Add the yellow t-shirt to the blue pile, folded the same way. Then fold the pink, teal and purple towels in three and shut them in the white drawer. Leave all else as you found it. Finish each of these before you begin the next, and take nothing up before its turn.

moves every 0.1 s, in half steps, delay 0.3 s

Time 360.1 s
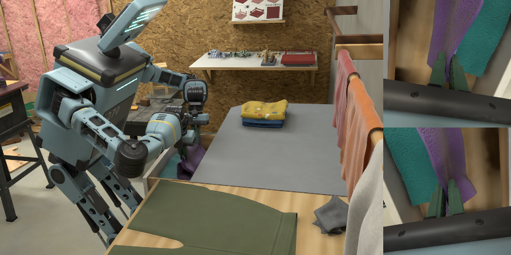C522 R480671594507597522595500470007e442627515 L492671633493598479405500530008e490627721

R481520505502500508500e496506499 L483520506504500507500
R481518507502500508500 L483518506504500507500
R483516504501500506500 L483518504502500508500
R481516505502500508500 L481518507502500508500
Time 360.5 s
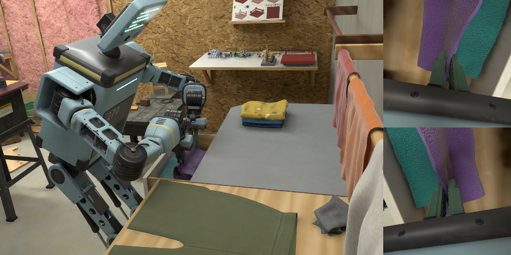C522 R476675596503597523595504470007e440629515 L488676634489597480405496530008e489628722

R483516504502500508500 L481516507502500508500
R483514506502500510500 L483512506504500507500
R483512506502500510500 L485512506504500507500
R483510504504500509500 L485512506502500508500
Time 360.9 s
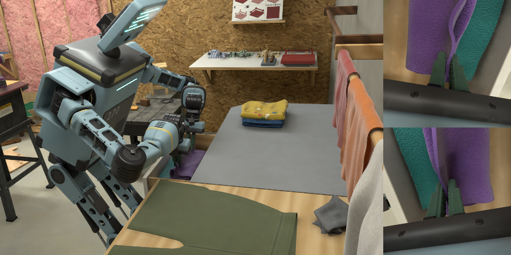C522 R472679597498597524595509470007e439631515 L484679635484597481405490530008e488629722

R484510504504500507500 L485510506502500508500
R486508503502502508500 L485508506504500507500
R488508503 L488506503503500505500
R492504502501500504500 L494504501501500504500
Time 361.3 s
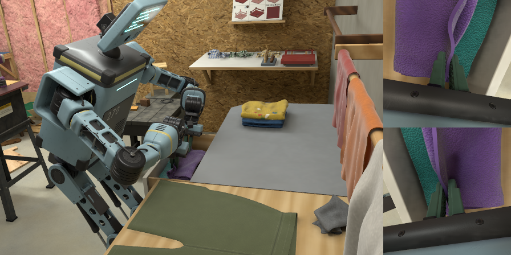C522 R468682598492596527594516471007e438633516 L480682636478596483406484530008e487630723

hold
hold
hold
L499500502
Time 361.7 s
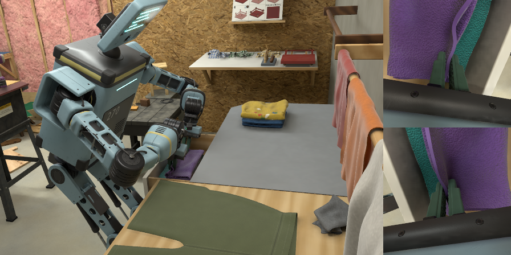C522 R467683599489596527594519471007e437634516 L479683637475596484406481530008e487631722

R498500500500500500505 L497500503500500500504
R496500501
R496500501500500502507 L498500500500500500504
R498500500 L498500500
R498500500500500502503 L498500500500500500503
